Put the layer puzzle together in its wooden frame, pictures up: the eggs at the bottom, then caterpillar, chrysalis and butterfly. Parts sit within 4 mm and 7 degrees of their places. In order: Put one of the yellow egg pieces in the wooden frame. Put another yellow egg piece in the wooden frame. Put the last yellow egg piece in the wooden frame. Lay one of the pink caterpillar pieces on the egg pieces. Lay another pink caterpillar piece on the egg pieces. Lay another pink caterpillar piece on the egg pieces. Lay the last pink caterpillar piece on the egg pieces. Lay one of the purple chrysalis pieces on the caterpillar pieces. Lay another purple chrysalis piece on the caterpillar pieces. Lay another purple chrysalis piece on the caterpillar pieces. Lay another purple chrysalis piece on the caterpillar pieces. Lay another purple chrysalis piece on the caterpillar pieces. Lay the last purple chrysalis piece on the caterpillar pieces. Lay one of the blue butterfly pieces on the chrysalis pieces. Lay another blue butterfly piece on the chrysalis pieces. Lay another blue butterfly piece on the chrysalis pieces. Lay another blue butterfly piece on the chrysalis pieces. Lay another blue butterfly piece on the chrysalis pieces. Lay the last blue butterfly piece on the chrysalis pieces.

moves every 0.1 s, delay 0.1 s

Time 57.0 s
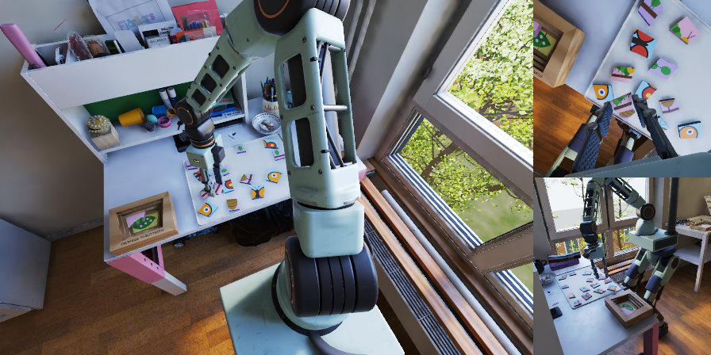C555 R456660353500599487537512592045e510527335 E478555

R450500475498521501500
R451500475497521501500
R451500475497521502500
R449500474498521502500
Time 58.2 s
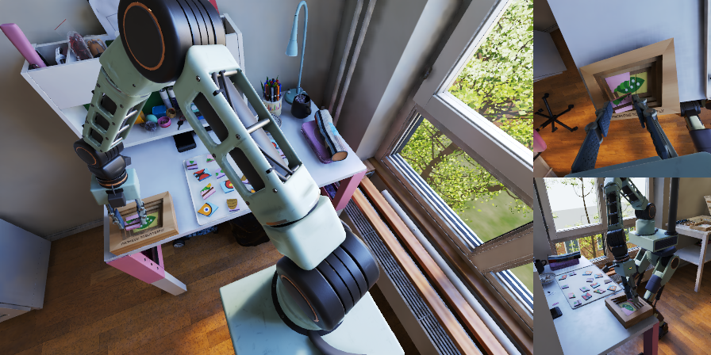C555 R398662323482597484592522533045e474533323 E478555

hold
hold
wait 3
R500505500501500500500
R500510501
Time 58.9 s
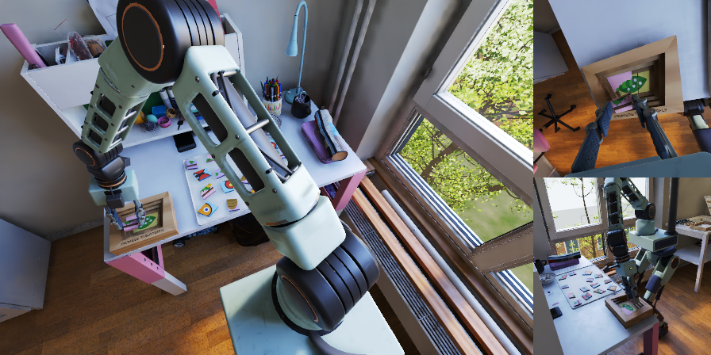C555 R398662323481597484592523532045e474533323 E478555

R500512500501500501500
R500511500
R500508500
R500505500
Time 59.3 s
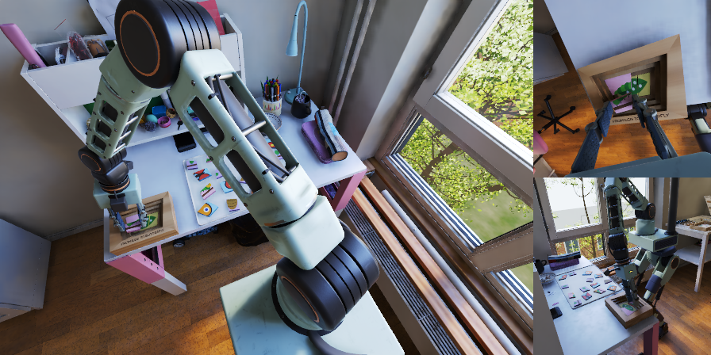C555 R398666323481597486592523533045e472535323 E478555

R500503500
R500504500
R499503502
hold
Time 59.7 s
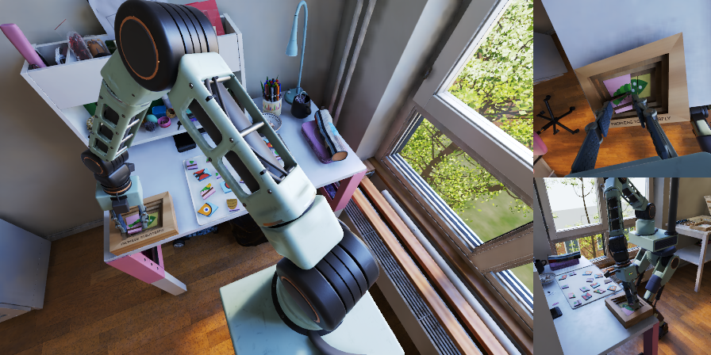C555 R398668323481597486592523533045e471536324 E478555

R499500502
R500501500501500500500
R501502500502500501500
R501502499502500502500
